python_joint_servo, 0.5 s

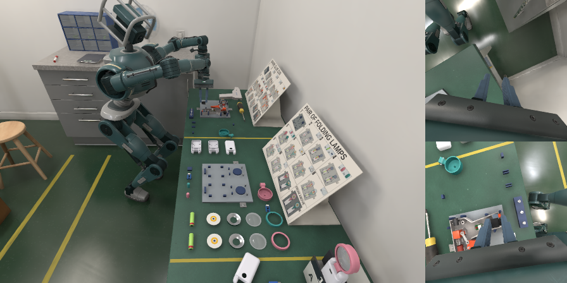R joints 110 -4 -106 78 -78 99 152, 448 15 93, 11 -39 -91, -96 -27 0, 22. L joints 125 89 -107 119 99 -105 5, 330 410 121, 0 0 -100, 43 90 0, 27. Torso joints 264. Base. Camera 750 -1130 695, -16 78 -61, 97 23 4
right.servo_j([1.912, -0.072, -1.847, 1.363, -1.364, 1.735, 2.648])
right.gripper.move(0.022)
left.servo_j([2.177, 1.559, -1.868, 2.072, 1.729, -1.839, 0.086])
left.gripper.move(0.027)
torso.move(0.264)
base.move(0.000, 0.000, 0.000)

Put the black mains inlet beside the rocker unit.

right.servo_j([1.912, -0.073, -1.847, 1.362, -1.364, 1.735, 2.647])
right.gripper.move(0.016)
base.move(0.000, 0.007, -0.010)
